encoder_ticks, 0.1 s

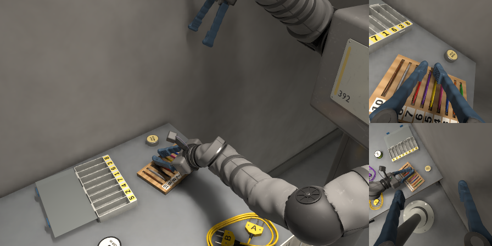R joints 123 -16 76 142 37 118 -158, 291 -455 358, 50 -2 -87, -13 -99 -5, 124. L joints 71 -6 -110 81 23 -33 -85, 485 -325 36, 37 -76 -53, -81 -55 22, 14. Camera 728 414 766, -32 -73 -61, -91 40 0
3448,1861,2912,3659,2472,3393,247,124,2860,1983,797,2970,2310,1671,1083,14

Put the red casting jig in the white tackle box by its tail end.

3447,1861,2913,3659,2473,3393,247,124,2855,2013,799,3014,2300,1650,1092,14
